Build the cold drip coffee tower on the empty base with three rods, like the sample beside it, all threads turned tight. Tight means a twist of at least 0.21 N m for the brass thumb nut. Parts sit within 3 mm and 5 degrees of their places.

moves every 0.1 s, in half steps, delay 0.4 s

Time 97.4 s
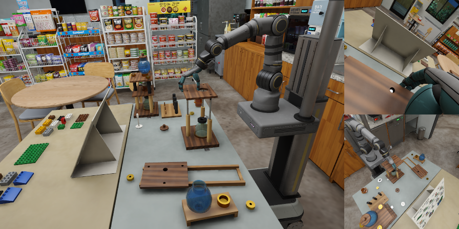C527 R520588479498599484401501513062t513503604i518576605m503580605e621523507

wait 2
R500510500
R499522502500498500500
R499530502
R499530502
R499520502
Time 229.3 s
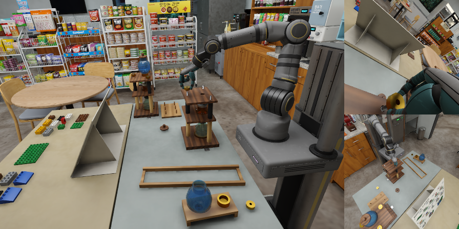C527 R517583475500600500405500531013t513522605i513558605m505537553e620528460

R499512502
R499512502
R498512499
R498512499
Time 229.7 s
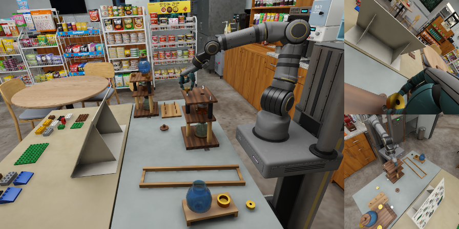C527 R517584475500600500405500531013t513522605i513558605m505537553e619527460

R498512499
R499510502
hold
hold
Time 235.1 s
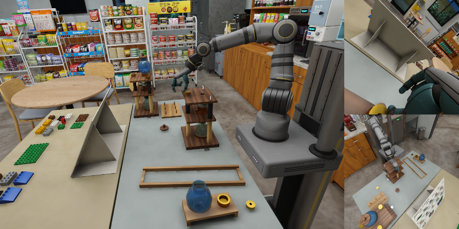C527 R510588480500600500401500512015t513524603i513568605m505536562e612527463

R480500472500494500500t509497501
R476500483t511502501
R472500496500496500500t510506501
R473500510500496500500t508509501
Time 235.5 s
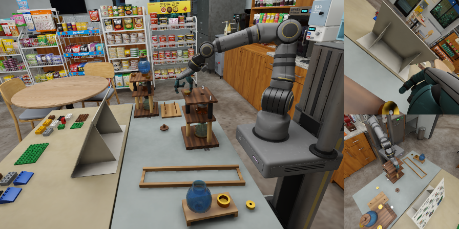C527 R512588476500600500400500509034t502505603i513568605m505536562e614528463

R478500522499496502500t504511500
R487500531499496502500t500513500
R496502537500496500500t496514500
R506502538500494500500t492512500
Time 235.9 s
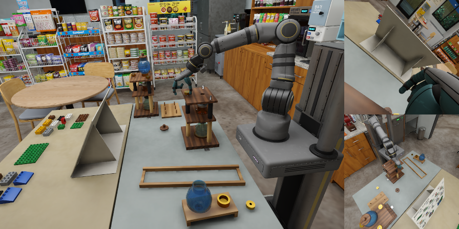C527 R509588472500600500400500506040t514499604i513568605m505536562e610527462

R515502535t489510501
R522502529502494501500t484505501
R526502516502494501500t483497502
R527504497501492498500t483488502
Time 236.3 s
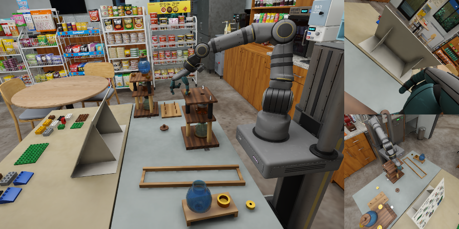C527 R507588475500600500400500504031t529508603i513568605m505536562e609528464

R524506481t483482502
R517506470501494498500t487476502
R507506462500494500500t495475501
R494504462500494500500t501480500
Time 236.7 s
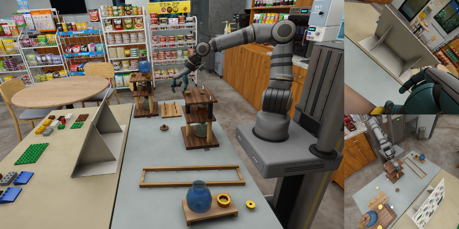C527 R509588479499600500400499502010t518530602i513568605m505536562e612529466

R483502469t506488500
R493500476500496500500t511495501
R517500483t514501502
R535500497t515506502
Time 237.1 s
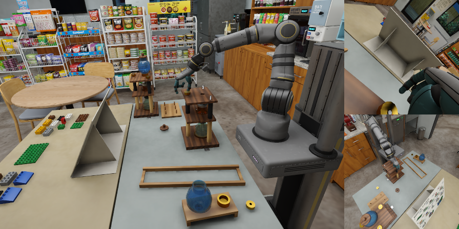C527 R512589475500600500400500499032t498508603i513568605m505536562e614529465

R536500523t510508501e540516520
R526500535t503509501
R513500530t499507500
Rt498505500
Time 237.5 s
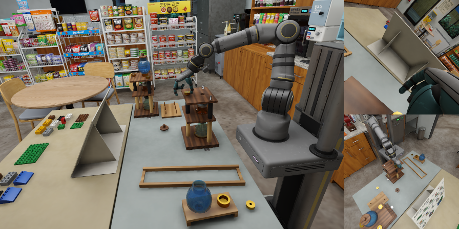C527 R513589471500600500400500496040t509499603i513568605m505536562e616529465

hold
hold
hold
R481500500
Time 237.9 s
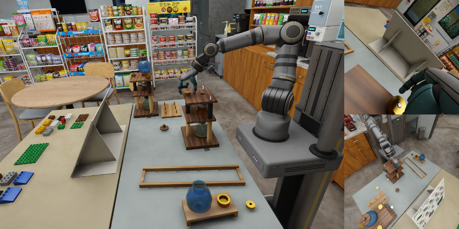C527 R517589475500600500400500496031t514508604i513568605m505536562e620531468

R465500496
R462502487
R472502477
R477500475
R476500479t502507500
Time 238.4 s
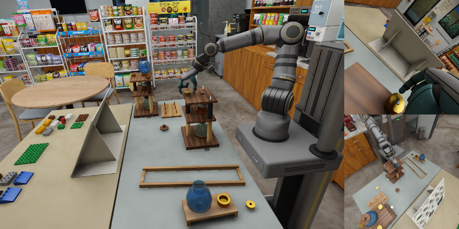C527 R516589476500600500400500496030t513510604i513568605m505536562e617530468

R472500490t502509501
R471500503t501511500
R475500517t499512500
R479500529t497511500
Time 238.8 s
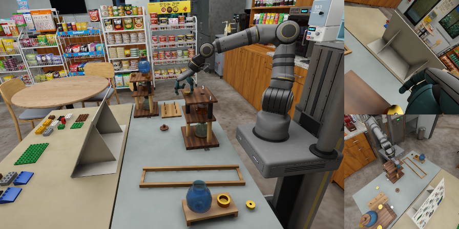C527 R512589473500600500400500496036t512503604i513568605m505536562e613529466

R489502537t493509500
R500502542t490506500
R513504536t488500500
R520502528t489494500
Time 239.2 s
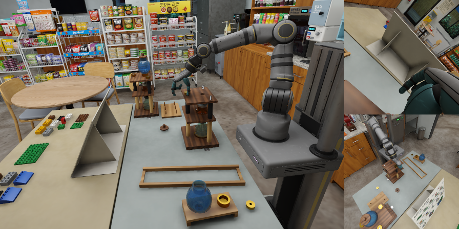C527 R508589472500600500400500497030t520509604i513568605m505536562e610528466

R525502513t492489500
R526502499t495487500
R522502485t499488500
R516500474t501491500
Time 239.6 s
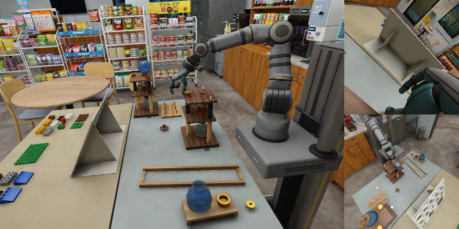C527 R507589478500600500400500497017t513523604i513568605m505536562e610529468

R506500466498500499500t504494500
R497500465t506497501
R486500468t508500501
R483500475t509503501
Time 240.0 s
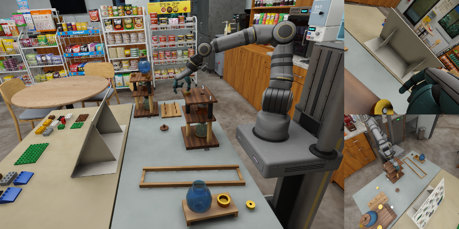C527 R512589478500600500400500496029t505510604i513568605m505536562e614529467

R500500481t509507501
R527500490t506509501
R538500513t503510500
R534500531t499504500
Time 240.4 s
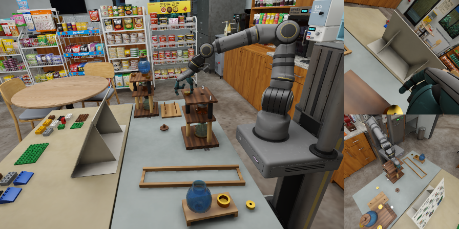C527 R512589473500600500400500496038t508501604i513568605m505536562e613529465

R518500534t497501500
hold
hold
hold
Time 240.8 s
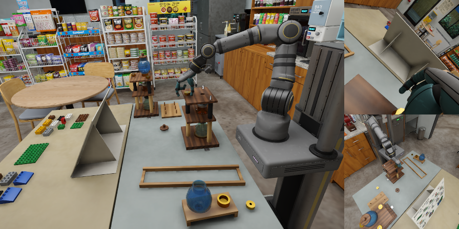C527 R515589472500600500400500496029t516510605i513568605m505536562e618530466

hold
Rt500505500i500495500
hold
hold
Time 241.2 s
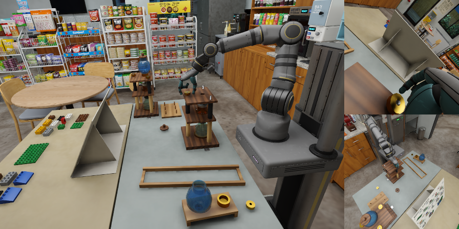C527 R517589475500600500400500496029t513510605i513568605m505536562e619530467

Rt500504500i500496500
Rt500504500i500496500
Rt500504500i500496500
Rt500505500i500496500
Rt500505500i500496500
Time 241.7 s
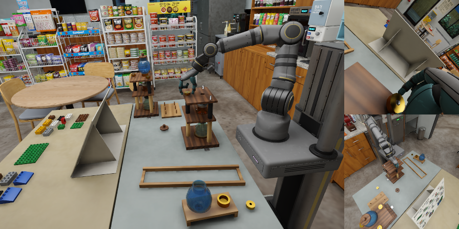C527 R517589475500600500400500496022t513515605i513563605m505536562e619530467

Rt500505500i500496500
Rt500506499i500495499
Rt501517495i502483495m500500498
Rt503528489i504473489m500500497
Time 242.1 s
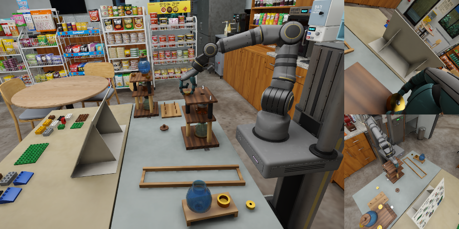C527 R517589475500600500400500496016t513519605i513559605m505536562e619530467

R498498499500508500500t503530488i504472488
R498498499500520500500t504530487i505471487m500500497
R498498499500538500500t503530488m500500497
R498498499500556500500
R498498499500568500500m500500497
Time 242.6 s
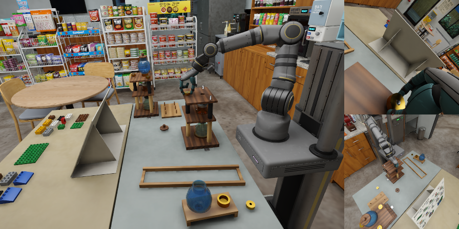C527 R517589475500600500400500497012t513522604i513557605m506536560e619530467

R497498501500574500500
R497498501500576500500
R497498501500576500500m500500498
R497498501500576500500
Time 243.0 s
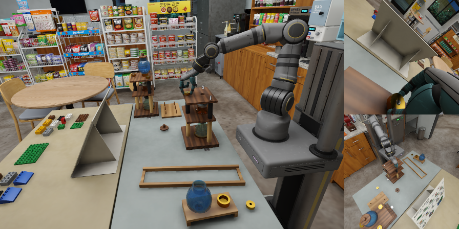C527 R517589475500600500403500523012t513522604i512557605m506536556e618527457

R498498499500578500500
R498498499500578500500
R497498501502578501500m500501499
R499498502502576501500
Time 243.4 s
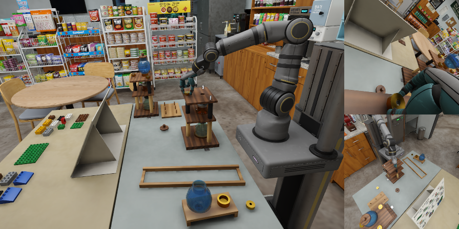C527 R517589475500600500421500561012t513522604i512557605m506536554e614524448

R499498502500576500500
R499498502500572500500
R498498499500562500500
R500498500500552500500
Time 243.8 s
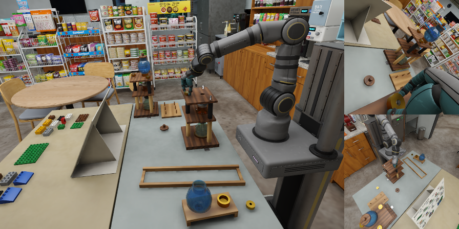C527 R517589475500600500454500589012t512522604i512557605m506537553e607523444

R500498500500546500500
R500498500500546500500
R499498502500546500500
R500498500500546500500
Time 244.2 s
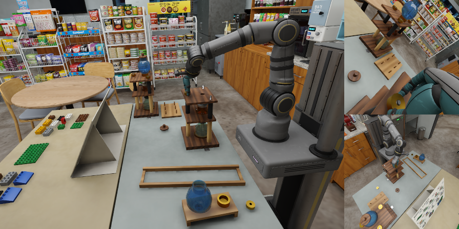C527 R517589475500600500486500599012t512522604i512557605m506537553e600524442

R500498500500546500500
R500498500500546500500
R500498500500546500500
R500498500500546500500
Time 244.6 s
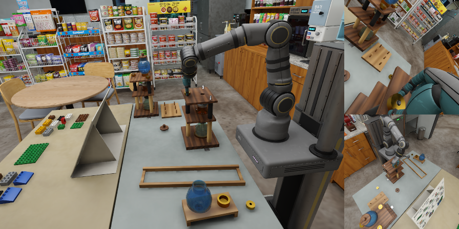C527 R517589475500600500515500599012t511522604i513557605m506537553e592525441

R500498500501546498500
R502498501501546498500t509530488i505471488
R502498501500546500500
R503498499500542500500e465516490
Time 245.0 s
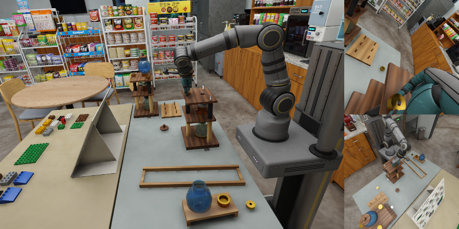C527 R517589475499600500540500592012t509522604i513557605m506537553e585527440

R500498500500532500500
R497498501500524500500
R497498503500518500500
R497498501499516502500t511530487i505473488
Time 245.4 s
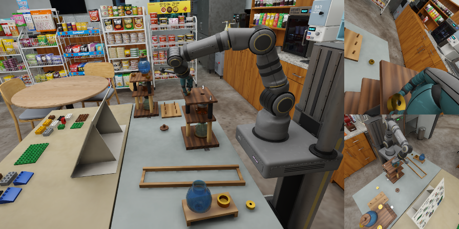C527 R517589475500600500559500581012t509522604i512557605m506537553e580529439

R497498501500516500500
R497498503500520500500
R497498503500530500500
R497498503499538502500t513529488
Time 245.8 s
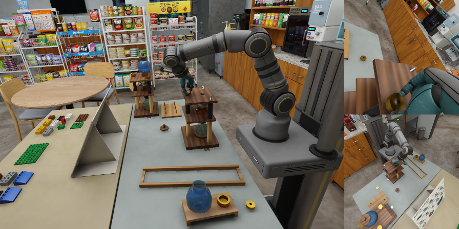C527 R517589475500600500571500571011t507523604i512556605m506537553e576531438

R497498503499544502500
R497498501499546502500
R497498501500546500500
R497498501500546500500
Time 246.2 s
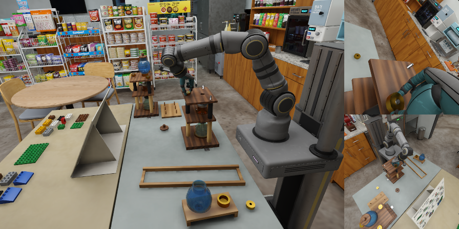C527 R517589475500600500580500560011t509523604i514556605m506537553e573533438

R500498500500546500500t513530487i503472487
R500498500500540500500
hold
hold
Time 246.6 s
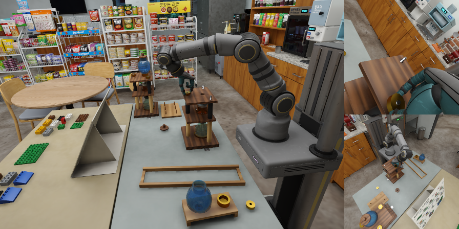C527 R517589475500600500591500541011t509523604i515556605m506537553e569535439

hold
R500500500500498500500t515530487i503473488
hold
hold
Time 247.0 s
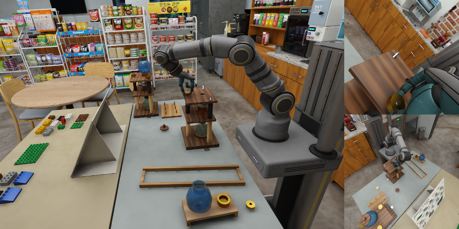C527 R517589475500600500598500522011t508523604i515556605m506537553e565538440

Rt515530486
hold
Rt510519494i502483495
Rt501503499i500497499
